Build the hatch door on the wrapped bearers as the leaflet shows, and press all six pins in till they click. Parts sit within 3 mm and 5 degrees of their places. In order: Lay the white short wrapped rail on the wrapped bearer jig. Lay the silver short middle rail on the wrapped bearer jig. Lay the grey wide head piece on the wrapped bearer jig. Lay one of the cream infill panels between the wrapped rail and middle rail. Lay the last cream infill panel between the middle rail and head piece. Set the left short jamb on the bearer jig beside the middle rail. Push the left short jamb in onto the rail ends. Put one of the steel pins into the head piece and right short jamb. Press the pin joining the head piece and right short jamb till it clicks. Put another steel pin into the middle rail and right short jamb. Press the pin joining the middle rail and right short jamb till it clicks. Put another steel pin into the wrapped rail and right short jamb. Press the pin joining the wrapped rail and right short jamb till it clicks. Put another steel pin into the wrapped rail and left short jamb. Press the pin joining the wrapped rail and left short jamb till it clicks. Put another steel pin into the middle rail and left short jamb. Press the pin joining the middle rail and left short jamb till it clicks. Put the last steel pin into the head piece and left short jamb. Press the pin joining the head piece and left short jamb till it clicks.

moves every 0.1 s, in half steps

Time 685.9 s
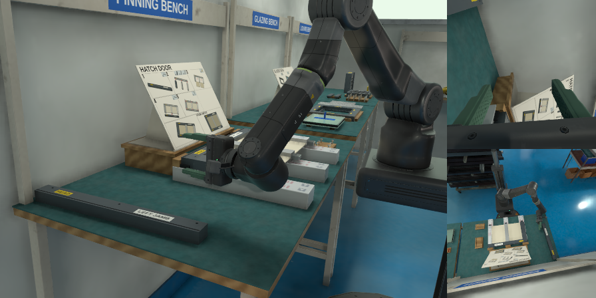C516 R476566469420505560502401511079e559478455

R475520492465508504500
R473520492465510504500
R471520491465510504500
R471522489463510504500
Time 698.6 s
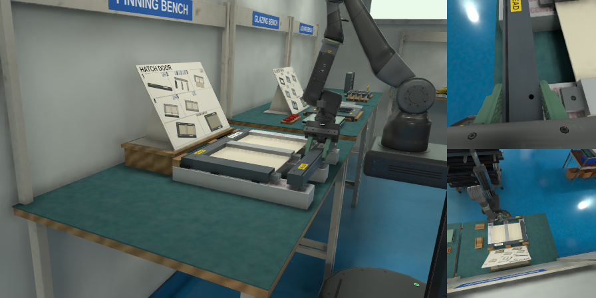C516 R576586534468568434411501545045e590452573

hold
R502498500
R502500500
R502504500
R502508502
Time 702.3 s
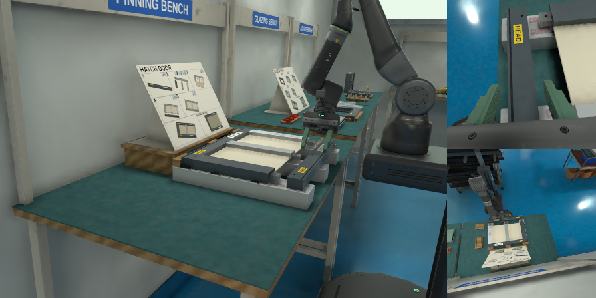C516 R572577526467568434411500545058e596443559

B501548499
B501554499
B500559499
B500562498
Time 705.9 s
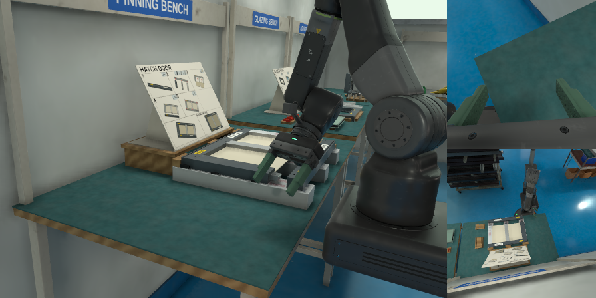C516 R527574438445570454437502577090e558439464

R558498592501534496500
R558500592501532496500
R558500590503532496500
R560502591503534496500
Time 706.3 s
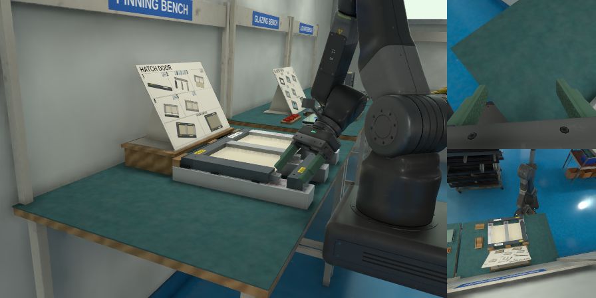C516 R540574458437571468457503590090e574438470

R560502593503534496500
R560504593501534496500
R558506592501534496500
R560508595503532496500
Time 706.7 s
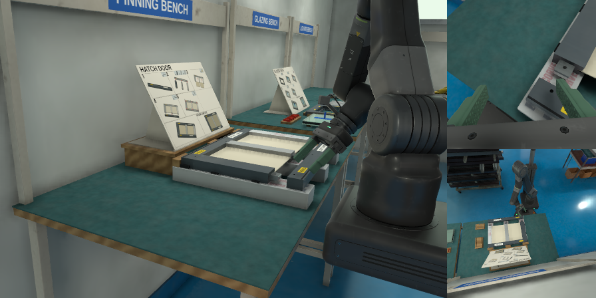C516 R555575481432572487485503599090e587439474

R560508595503532496500
R560508593501534496500
R560510591501534496500
R562512591503534496500
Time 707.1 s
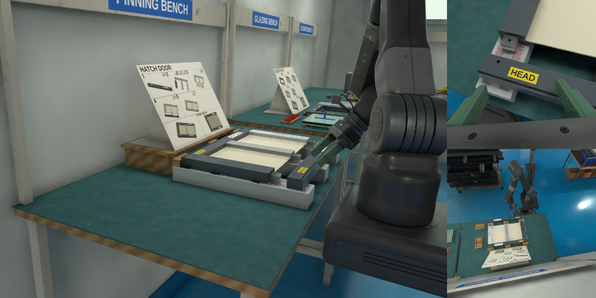C516 R568577501433574504509503600090e596442478

R562512593503534496500
R560512591503534496500
R559514588503532496500
R552518579501528496500
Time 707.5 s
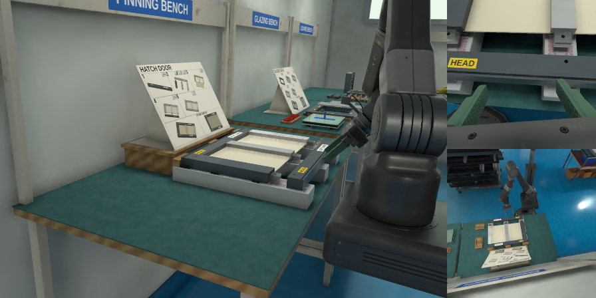C516 R580579518437575519531501595090e603446482

R542524568500524498500
R519534544502516498500
R503540521502508498500
R493534507
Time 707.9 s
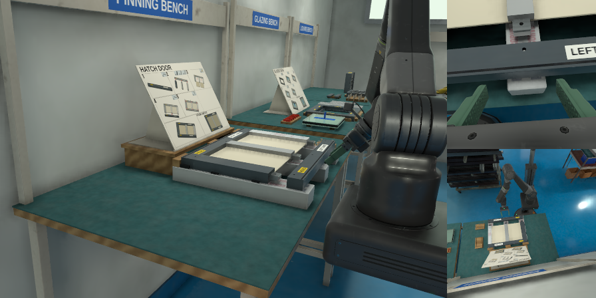C516 R587587531441576529545500590090e607452489

R494522501
R496510499
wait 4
R498500498
R496500497
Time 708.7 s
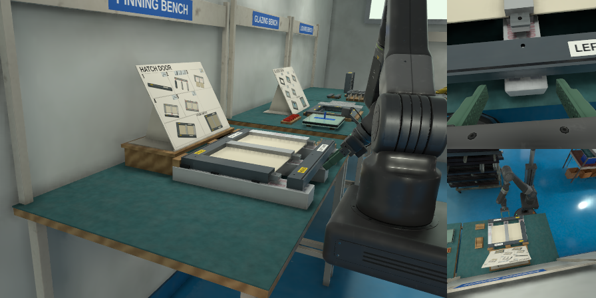C516 R587590532442576529545500589090e607454492

hold
hold
hold
R496498501
R491498503
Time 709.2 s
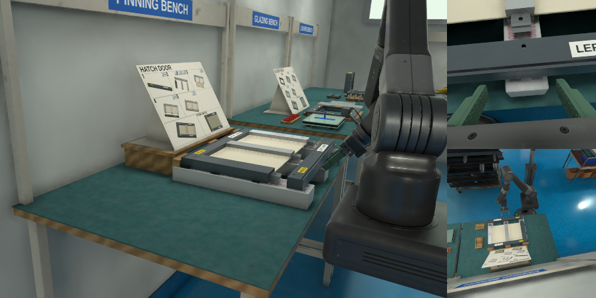C516 R586590532442576529545500589090e607454492

R483498507
R476498510
R474498512
R474500512
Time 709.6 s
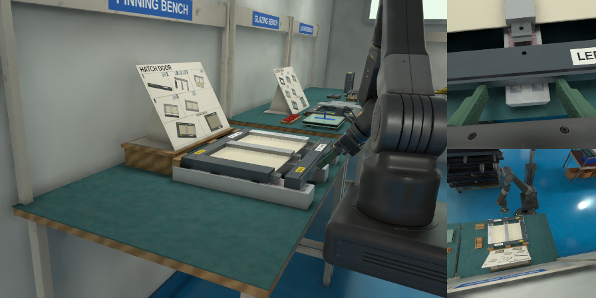C516 R582590533442576529545500589090e604454493

R476500512500498502500
R476498510
R481498507
R481500507
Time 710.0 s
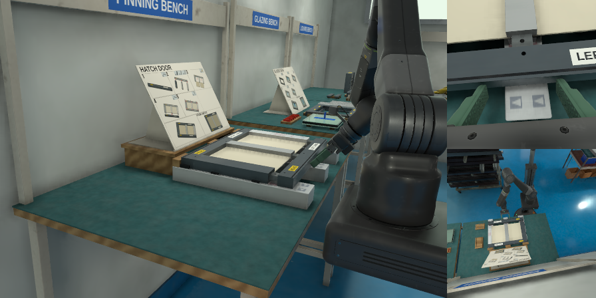C516 R578590536441576528544501590090e601455494

R480500509
R478500509
R478500509
R481498507
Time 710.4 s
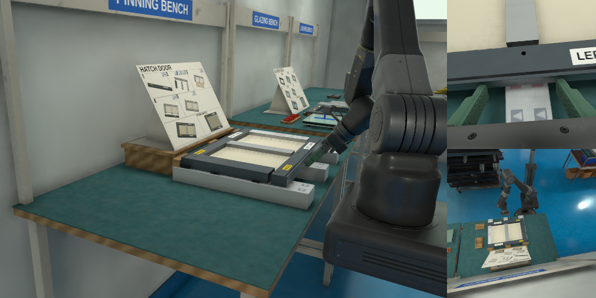C516 R573590538441576528544501590090e598455495

R487500506
R491500503
hold
R492498501
